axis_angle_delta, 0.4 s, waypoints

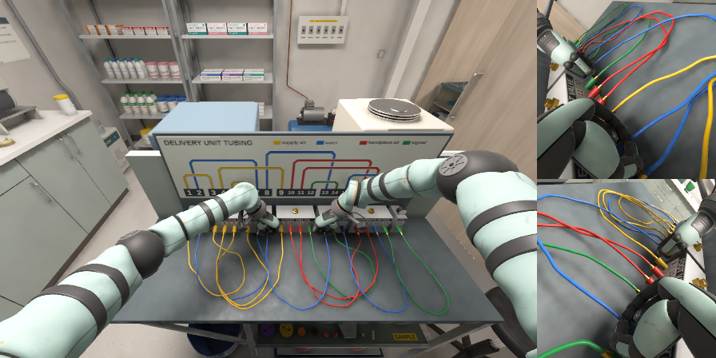R 510 -198 43, 0 -17 -99, 5 98 -17, 0, tips 16 31 90, 16 46 91, 6 37 55. L 509 4 40, 0 17 -99, -6 98 17, 0, tips 15 -30 90, 16 -46 91, 5 -37 54. Base. Head 0 38. Camera 95 -1 642, 77 0 -64, 0 -100 0

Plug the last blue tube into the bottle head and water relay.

right position: -1.0 -0.4 1.5; rotation: 0.98 -0.19 0.02 0.6; gripper: 0.7; thumb: -0.1 -0.5 0.1; index: -0.1 0.7 0.0; middle: -0.1 0.0 0.8
left position: -1.7 2.0 2.0; rotation: -0.93 0.04 -0.37 0.6; gripper: 0.7; thumb: -0.1 0.5 0.0; index: -0.1 -0.8 0.0; middle: 0.0 0.1 0.8
base: 0.0 0.0 0.0
head: 0.0 -0.1
